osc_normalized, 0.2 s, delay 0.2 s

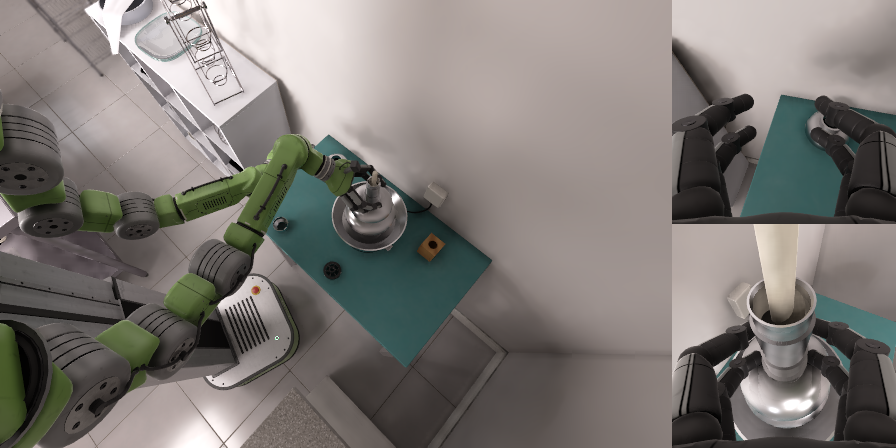R 670 -29 270, 61 -54 -57, -66 -75 0, 45, tips 19 -30 146, 18 31 146, -18 31 147, -18 -31 147. L 588 301 133, 78 46 -43, 51 -86 0, 59, tips 18 37 146, 18 -38 146, -18 -38 146, -18 38 146. Base. Camera 424 -336 1065, 14 34 -93, 88 -47 -4

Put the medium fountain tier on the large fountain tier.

[0.000, 0.000, 0.000, 0.000, 0.000, 0.000, -0.08, 0.000, -0.009, 0.000, 0.000, 0.009, 0.000, 0.000, 0.021, -0.001, 0.000, -0.011, -0.001, 0.000, 0.000, 0.000, 0.000, 0.000, 0.000, 0.06, 0.000, 0.000, 0.000, 0.000, 0.000, 0.000, 0.000, 0.000, 0.000, 0.000, 0.000, 0.000, 0.000, 0.000, 0.000]
